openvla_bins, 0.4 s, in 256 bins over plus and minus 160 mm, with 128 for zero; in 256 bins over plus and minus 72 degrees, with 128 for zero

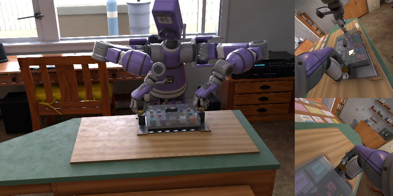R -32 64 1547, 3 91 42, -92 18 -34, 19, tips 12 28 124, 24 62 125, 6 62 125, -10 43 56. L 268 49 1562, 3 91 42, 92 -19 35, 19, tips 13 -29 124, 24 -64 125, 6 -63 125, -10 -43 56. Base. Camera 1633, -2 -91 -41

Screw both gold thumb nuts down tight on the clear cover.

128 128 128 126 74 104 78 128 123 128 128 133 128 128 134 128 128 128 130 129 128 129 126 76 103 72 128 132 127 128 123 128 128 124 128 128 128 128 128 128 128
